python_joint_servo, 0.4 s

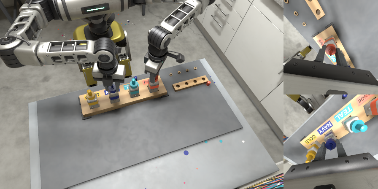R joints 100 17 -90 91 -80 93 -83, 431 -18 123, 0 0 -100, 38 92 0, 32. L joints 115 41 -108 105 -72 84 106, 429 162 124, 0 0 -100, 72 -69 0, 32. Torso joints 367. Base. Camera 869 -47 763, -50 18 -85, 31 95 2
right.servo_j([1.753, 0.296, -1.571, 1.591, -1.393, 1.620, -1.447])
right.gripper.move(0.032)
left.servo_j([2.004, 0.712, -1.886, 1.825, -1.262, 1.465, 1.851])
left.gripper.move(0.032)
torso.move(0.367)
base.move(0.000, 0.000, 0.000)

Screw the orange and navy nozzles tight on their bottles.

right.servo_j([1.799, 0.297, -1.630, 1.595, -1.351, 1.572, -0.471])
right.gripper.move(0.022)
left.servo_j([1.947, 0.726, -1.815, 1.824, -1.295, 1.509, 0.887])
left.gripper.move(0.022)
torso.move(0.366)
